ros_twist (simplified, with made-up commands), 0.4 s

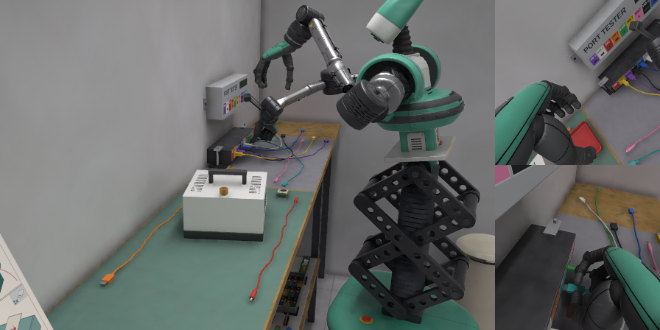R 588 31 28, 47 5 -88, 10 -100 0, 1, tips 18 35 106, 23 56 109, 6 45 63, -10 43 56, -22 42 51. L 373 332 308, 0 0 -100, -100 0 0, 61, tips 15 -9 125, 21 -85 126, 4 -85 125, -12 -86 122, -27 -87 110. Base. Camera -232 1736 538, 42 -85 -30, -89 -45 1

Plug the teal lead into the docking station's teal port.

right_twist: {linear: {x: 0.000, y: 0.000, z: 0.000}, angular: {x: 0.00, y: 0.00, z: 0.00}}
right_gripper: {position: 0.000}
right_thumb: {thumb_x: -0.001, thumb_y: -0.003, thumb_z: 0.003}
right_index: {index_x: -0.002, index_y: 0.003, index_z: 0.003}
right_middle: {middle_x: 0.000, middle_y: 0.000, middle_z: 0.000}
right_ring: {ring_x: 0.000, ring_y: 0.000, ring_z: 0.000}
right_little: {little_x: 0.000, little_y: 0.000, little_z: 0.000}
left_twist: {linear: {x: 0.000, y: 0.000, z: 0.000}, angular: {x: 0.00, y: 0.00, z: 0.00}}
left_gripper: {position: 0.061}
left_thumb: {thumb_x: 0.000, thumb_y: 0.000, thumb_z: 0.000}
left_index: {index_x: 0.000, index_y: 0.000, index_z: 0.000}
left_middle: {middle_x: 0.000, middle_y: 0.000, middle_z: 0.000}
left_ring: {ring_x: 0.000, ring_y: 0.000, ring_z: 0.000}
left_little: {little_x: 0.000, little_y: 0.000, little_z: 0.000}
cmd_vel: {linear: {x: -0.001, y: 0.000}, angular: {z: 0.000}}
